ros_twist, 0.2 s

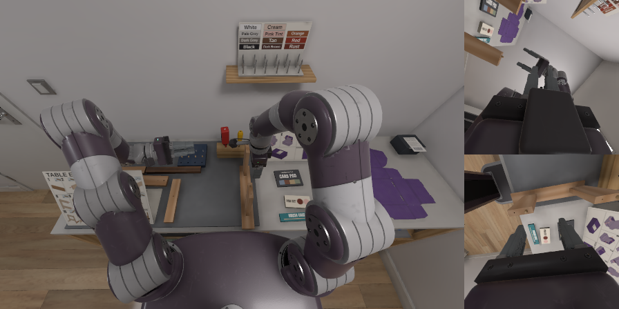R 395 -102 335, 0 -1 -100, 100 2 0, 67. L 442 143 406, 20 -98 -8, 33 -1 94, 17. Base. Head -1 53. Camera 17 -3 925, 60 -1 -80, -2 -100 0

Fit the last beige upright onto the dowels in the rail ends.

right_twist: {linear: {x: 0.000, y: 0.000, z: 0.000}, angular: {x: 0.00, y: 0.00, z: 0.00}}
right_gripper: {position: 0.067}
left_twist: {linear: {x: 0.000, y: 0.000, z: 0.000}, angular: {x: 0.00, y: 0.00, z: 0.00}}
left_gripper: {position: 0.017}
cmd_vel: {linear: {x: 0.000, y: 0.201}, angular: {z: 0.00}}
head: {pan: 0.00, tilt: 0.00}
